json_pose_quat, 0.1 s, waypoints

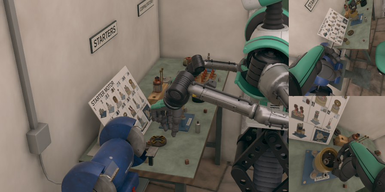R 403 -256 139, 1 0 -100, 87 -49 1, 6, tips 17 33 106, 18 62 107, 6 45 63, -10 42 56, -22 42 51. L 273 370 343, 0 -1 -100, -64 77 -1, 24, tips 15 -27 124, 23 -67 125, 6 -66 125, -10 -41 66, -21 -39 60. Base. Camera 2 1356 956, 30 -85 -44, -95 -31 -5
{"right": {"position": [0.403, -0.256, 0.139], "rotation": [0.003, 0.862, 0.507, 0.002], "gripper": 0.006, "thumb": [0.017, 0.033, 0.106], "index": [0.018, 0.062, 0.107], "middle": [0.006, 0.045, 0.063], "ring": [-0.010, 0.042, 0.056], "little": [-0.022, 0.042, 0.051]}, "left": {"position": [0.273, 0.370, 0.343], "rotation": [0.000, -0.342, 0.940, -0.003], "gripper": 0.024, "thumb": [0.015, -0.027, 0.124], "index": [0.023, -0.067, 0.125], "middle": [0.006, -0.066, 0.125], "ring": [-0.010, -0.041, 0.066], "little": [-0.021, -0.039, 0.060]}, "base": [0.000, 0.000, 0.000]}

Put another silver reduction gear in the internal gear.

{"right": {"position": [0.403, -0.257, 0.130], "gripper": 0.000, "thumb": [0.018, 0.038, 0.104], "index": [0.019, 0.056, 0.105], "ring": [-0.009, 0.041, 0.057], "little": [-0.021, 0.041, 0.051]}, "left": {"position": [0.274, 0.371, 0.344], "middle": [0.006, -0.067, 0.125]}}
